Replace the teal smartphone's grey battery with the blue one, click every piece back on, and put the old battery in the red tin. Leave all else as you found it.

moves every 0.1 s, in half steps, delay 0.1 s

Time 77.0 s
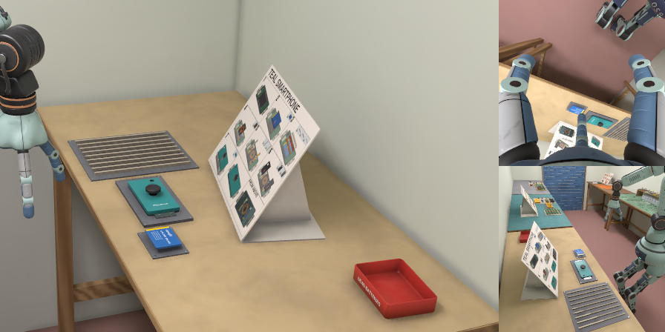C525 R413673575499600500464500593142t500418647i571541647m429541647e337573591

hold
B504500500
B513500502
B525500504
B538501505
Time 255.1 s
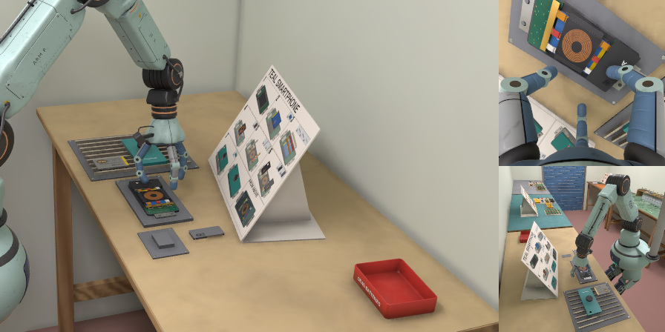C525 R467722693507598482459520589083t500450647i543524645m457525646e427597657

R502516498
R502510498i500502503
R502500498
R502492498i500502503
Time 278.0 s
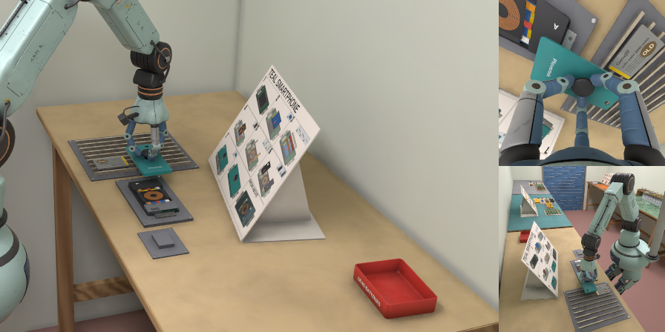C525 R454715712499600500459499591028t500479646i520512645m481511645e421595659

R523506393
R521508397
R518510412
R514512432
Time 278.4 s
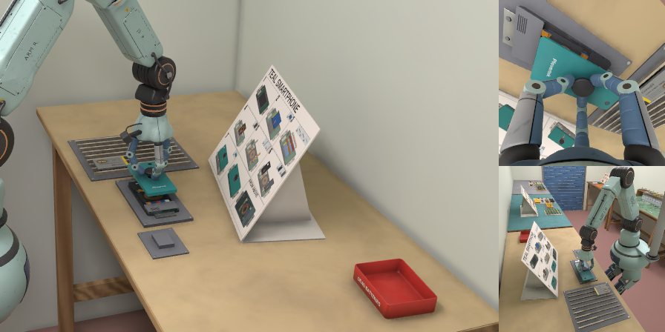C525 R459717689500600500458500591028t500479646i520511645m481511645e422588647

R509512454
R505510474
R502506490
hold
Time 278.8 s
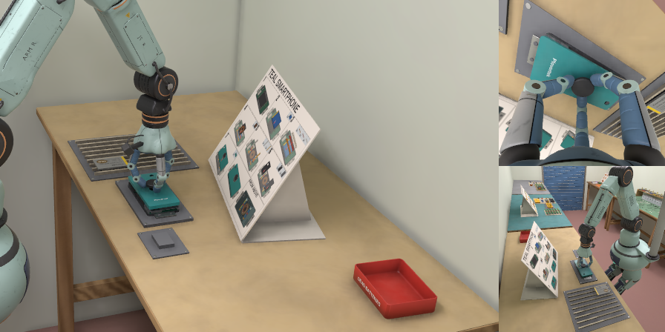C525 R461719680500600500458500591028t500479646i520511646m481511645e423587644

R500500500
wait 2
R500506500500502500500
R500510500500504500500
R500510498
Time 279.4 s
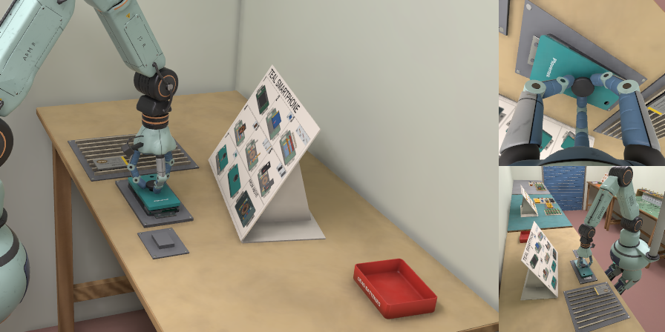C525 R461720680500600500459500591028t500479646i521511646m481511646e424588644

R500508498
R500508500
R500506500
R500508500
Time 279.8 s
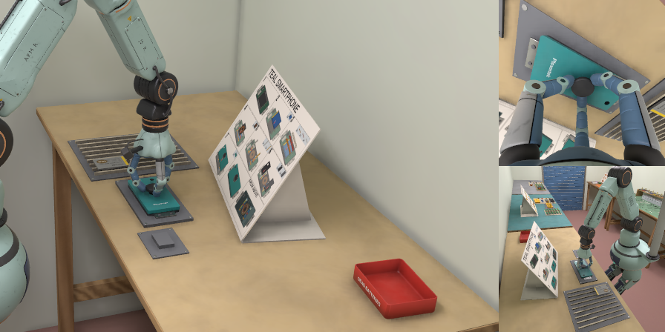C525 R461722680500600500460500592029t500479646i521511646m481511646e425589645

R500514500
R500520500
R500522500
R500522500
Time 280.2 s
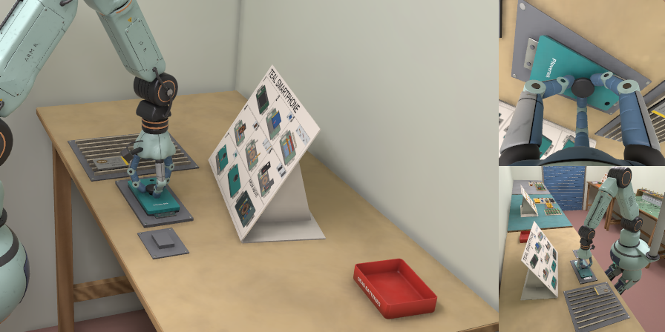C525 R460722680500600500460500592028t500479645i521511645m481511645e425589645

Rt500519491i476487487m524486486
R500510500t500506498i491495497m509495497
R500500500t500499500i501500500m499500500
R500498500t500497500i502501500m498501500
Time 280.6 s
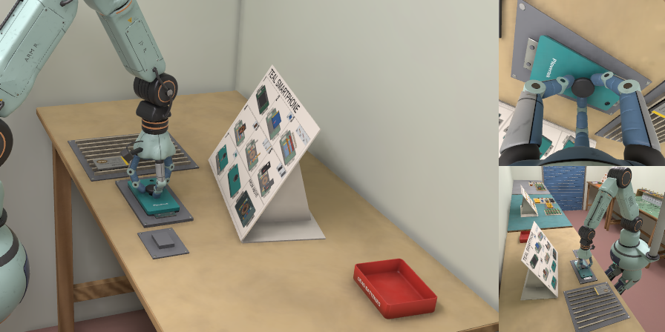C525 R460722680500600500460500592030t500478646i522512646m480512646e425589645

Rt500496500i503502500m496502500
Rt500490500i507504500m492504500
Ri507505501m492504501
Rt500494501i504503501m495503501
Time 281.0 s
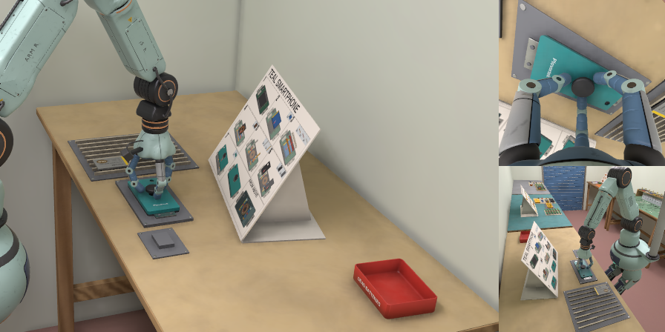C525 R460722680500600500460500592047t500469646i528516646m473515646e425589645

hold
R500496500
R500476500
R502458500498500500500
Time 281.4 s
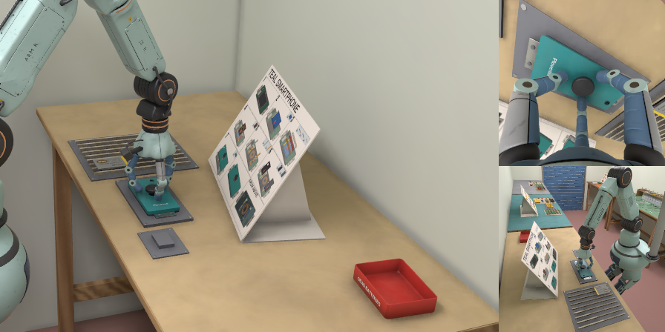C525 R461720680500600500460500592051t500467647i529517647m471517647e424588644

R514466500490498496500
R528482501480498491500
R536496503476498489500
R536504501476498489500
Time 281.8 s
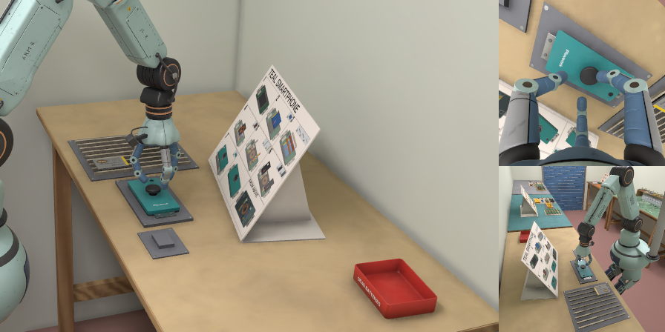C525 R466715680505599488459514590051t500467647i529517647m471517647e423588646

R522508501486498494500
R506510500494500498500
R500512500
R500512500
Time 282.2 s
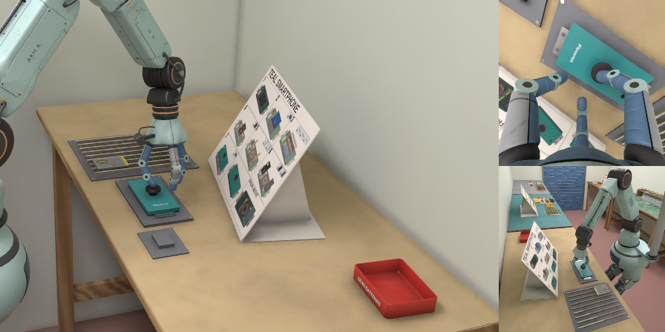C525 R469717679508598481459521589051t500467647i529517646m471517647e425591649

R500512500
R502516500
hold
hold
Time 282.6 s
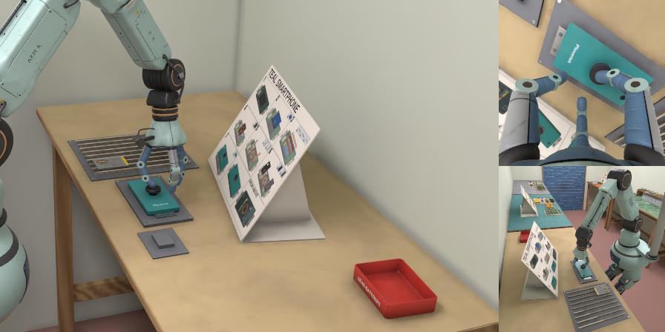C525 R468718680507598481459520589050t500467647i529515645m471517647e426591649

R504504498i500503503
R502494498
R502486498i499503503
R500484498
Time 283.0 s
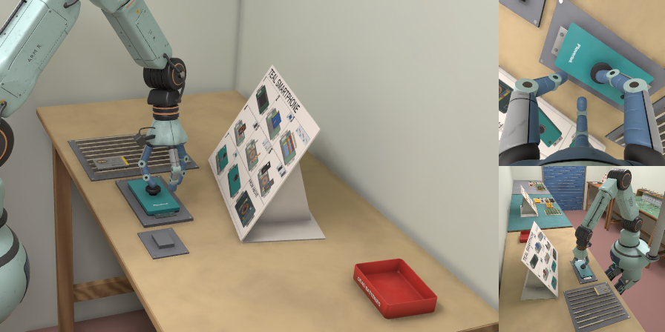C525 R469716680508598481459520589051t500467647i529517648m471517647e425590648

R500488500i500500499
Ri500499499
Ri500499499
hold
R500496500
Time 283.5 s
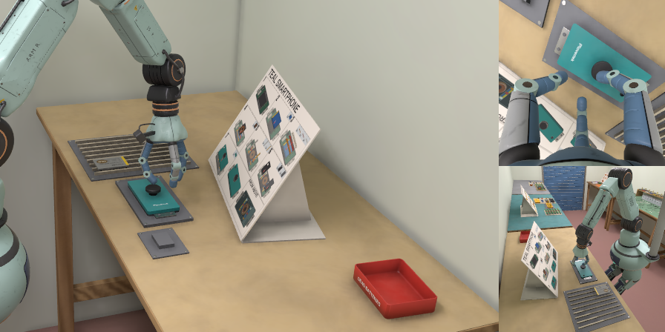C525 R469715680508598481459521589050t500467647i529517647m471517647e424590648

R500480500
R498464502t500495500i505502500m495503500
R488466514502500498500t500494500
R473478529504504498500i505502500
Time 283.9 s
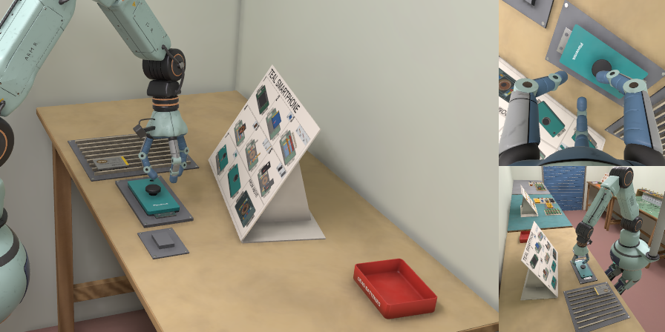C525 R469710680508598481459521589052t500466647i529517647m471517647e422588646

R457492549508510496500
R442502566514516492500
R434510574520520489500
R432516578522522487500
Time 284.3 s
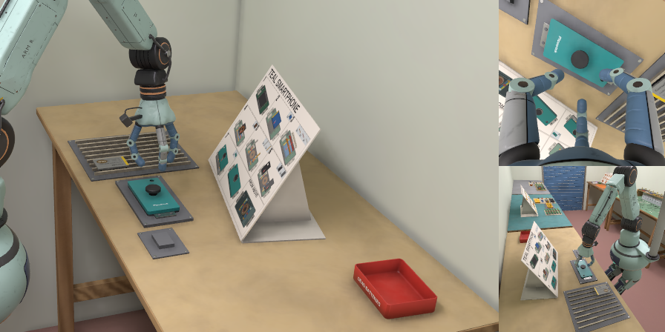C525 R460708690511598486466517593062t500461647i534519647m467519647e417586647

R432518576524524489500
R432522576526526489500
R434526574526526487500
R436528570524524487500
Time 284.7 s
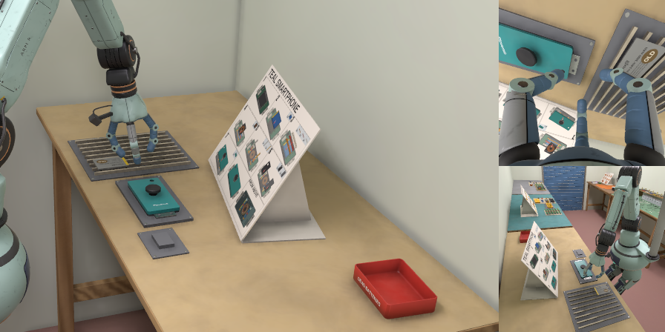C525 R444713709522598503488500599062t500461647i534519647m466520647e410587655

R446524559522522489500
R459522543520520491500
R475516525516516492500
R488510514510510496500
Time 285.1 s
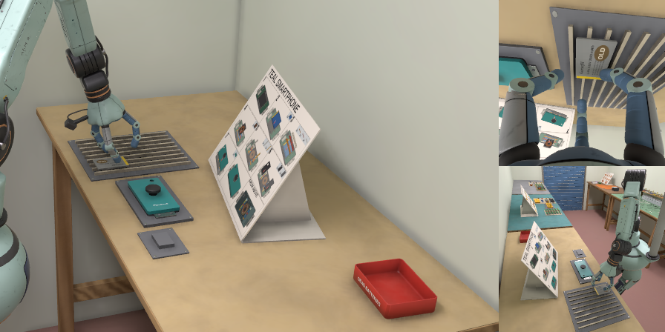C525 R434717721531594512502487599062t500461647i534519647m466520647e407589661

R494506504506504498500
hold
R500500500
hold
